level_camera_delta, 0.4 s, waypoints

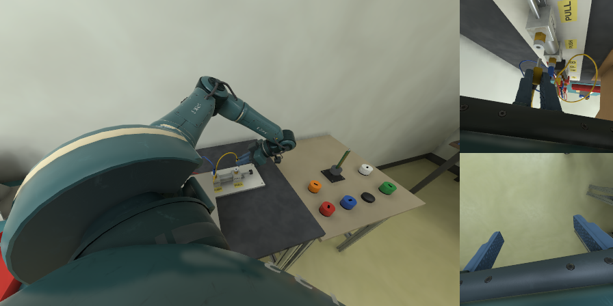R 494 227 -363, 0 100 0, -57 0 82, 110. L 42 453 475, -74 65 17, -24 -1 -97, 13. Base. Head 55 41. Camera 585, 0 65 76, 100 0 0

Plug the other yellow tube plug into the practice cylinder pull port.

R500500500 L496509504507507520487 B500500500 E500500
